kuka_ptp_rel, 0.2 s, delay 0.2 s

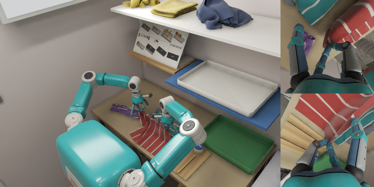R joints 115 38 -93 90 -68 71 -109, 487 -40 144, 8 9 -99, 100 0 8, 0, tips 0 -5 125, 75 0 122, 0 3 127, -75 0 122. L joints 103 63 -84 101 -73 81 -29, 484 208 147, 3 -7 -100, 4 -100 8, 0, tips 0 18 122, 75 0 122, 0 6 122, -75 0 122. Torso joints 304. Base. Camera -256 -722 1153, 51 62 -59, 73 -68 -8

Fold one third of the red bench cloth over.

R: PTP_REL {A1 -0.88, A2 -0.64, A3 -0.90, A4 -0.78, A5 -2.03, A6 -1.70, A7 0.44}
L: PTP_REL {A1 -0.52, A2 -1.32, A3 -1.32, A4 -2.15, A5 -0.58, A6 -1.32, A7 -1.31}
